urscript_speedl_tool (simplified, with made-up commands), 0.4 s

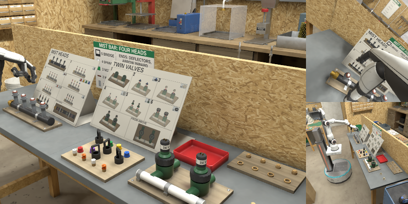R -640 438 1426, 3 100 4, 66 -5 75, 136, tips 21 -16 175, 33 146 178, 9 149 178, -14 57 94, -30 55 84. Base. Camera 581, 0 35 94, 100 0 0

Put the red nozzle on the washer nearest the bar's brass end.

speedl(in_tool([-0.127, -0.011, -0.022, 0.00, -0.01, 0.08]), a=5)
rq_move(42)
set_thumb([0.000, 0.047, 0.002])
set_index([0.000, -0.035, 0.004])
set_middle([0.000, -0.036, 0.000])
set_ring([0.000, 0.000, 0.000])
set_little([0.000, 0.000, 0.000])
set_base([0.000, 0.000, 0.000])
